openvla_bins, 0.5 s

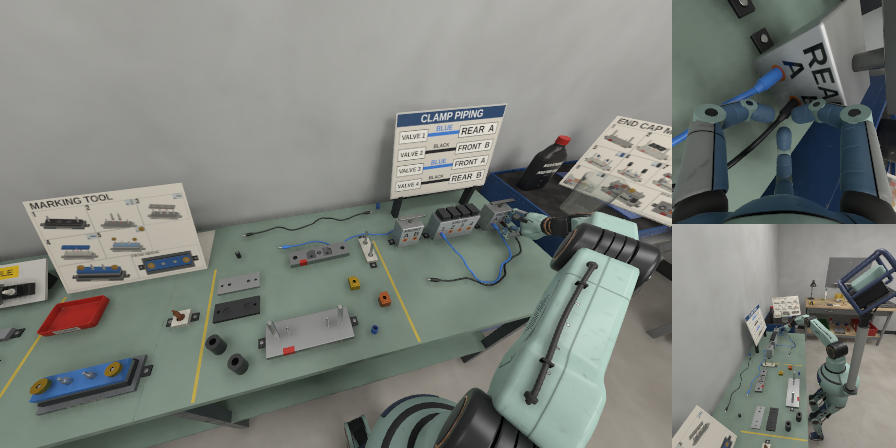R 674 8 884, -15 1 99, 76 -64 12, 21, tips 0 -19 132, 15 9 132, -16 9 132. Base. Head -15 45. Camera 673, 0 -71 -71

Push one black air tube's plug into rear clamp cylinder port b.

124 130 83 121 123 120 62 128 126 128 129 128 127 126 129 128 128 128 128 128 128
